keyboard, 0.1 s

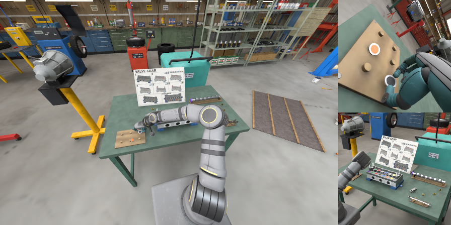R -198 627 460, -12 98 17, -99 -13 8, 10, tips 14 22 91, 15 54 92, 6 36 56. Base. Camera 652, 0 70 72, 100 0 0

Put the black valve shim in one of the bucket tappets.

> d13 r18 w6 k1 e3 x10
